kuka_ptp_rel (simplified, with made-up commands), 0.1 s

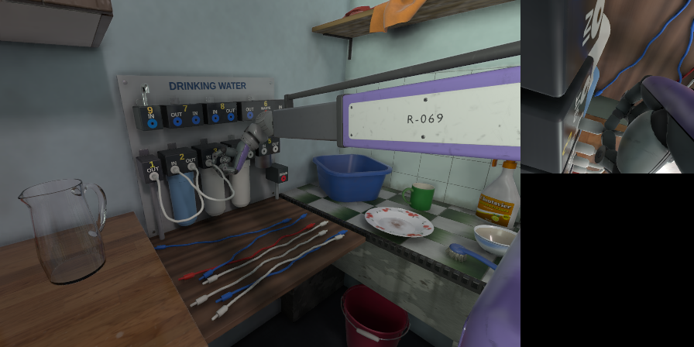R joints 10 84 238 51 -80 99, 835 55 252, 40 92 -5, -12 0 -99, 0, tips 16 40 103, 19 55 103, 7 32 70, -8 29 64, -18 31 57. Torso joints 708. Base. Camera 128 370 462, 77 -56 -31, -60 -80 -3

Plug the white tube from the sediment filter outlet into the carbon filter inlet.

SET_thumb({thumb_x -1.0, thumb_y -10.1, thumb_z 4.0})
SET_index({index_x -2.0, index_y 10.1, index_z 4.5})
SET_middle({middle_x 0.0, middle_y 0.9, middle_z 2.5})
SET_ring({ring_x 0.1, ring_y 0.6, ring_z 3.1})
SET_little({little_x -0.6, little_y 0.9, little_z 2.6})
